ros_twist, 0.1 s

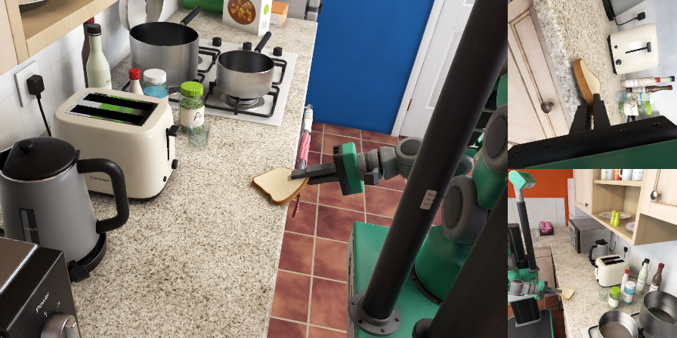R 281 320 34, 0 91 -41, 0 41 91, 7. Camera -588 345 661, 81 7 -58, 16 -98 10

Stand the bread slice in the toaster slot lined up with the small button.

twist: {linear: {x: -0.001, y: 0.006, z: 0.026}, angular: {x: -0.08, y: -0.06, z: 0.04}}
gripper: {position: 0.010}
